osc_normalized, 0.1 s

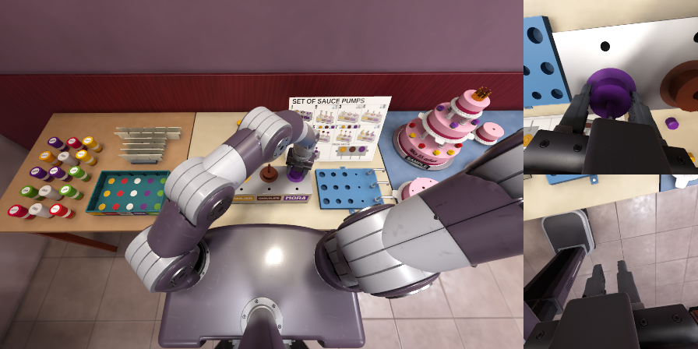R 139 -414 317, 0 0 -100, 0 -100 0, 21. L 415 -142 135, -1 0 -100, 27 96 0, 54. Base. Head 0 62. Camera 6 -3 881, 47 0 -88, 0 -100 0

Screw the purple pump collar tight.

[0.000, 0.000, 0.000, 0.000, 0.000, 0.000, 0.56, 0.000, 0.000, 0.002, 0.000, 0.000, -0.093, -0.04, 0.000, 0.000, 0.000, 0.000, 0.000]
